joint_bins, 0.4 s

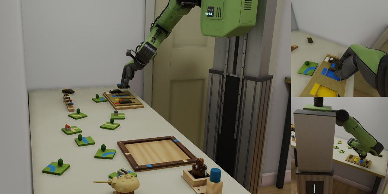R joints -44 51 134 -107 155, 198 -436 75, 28 -20 -94, -46 -88 5, 12, tips 15 28 124, 15 64 125, 6 45 63, -10 43 55. Torso joints 755. Base. Camera 1284 769 463, -69 -67 -27, -70 71 3

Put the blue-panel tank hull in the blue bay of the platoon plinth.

129 128 128 128 128 0 128 128 128 128 128 128 128 128 128 128 128 128 128 128 128 129
